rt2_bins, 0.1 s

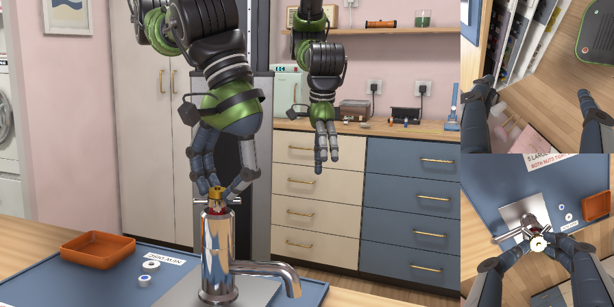R 664 5 187, -12 -16 -98, -60 -77 20, 18, tips 0 -18 145, 12 17 146, -12 16 147. L 254 221 121, 44 0 -90, -90 0 -44, 126, tips 0 75 145, 12 -74 147, -12 -74 147. Base. Camera 1268 41 375, -97 -3 -22, -3 100 0

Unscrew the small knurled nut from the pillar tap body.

0 128 128 128 129 128 170 249 128 128 128 128 128 128 128 128 128 128 128 128 128 128 128 0 128 128 128 128 128 128 128 128 128 128 128 128
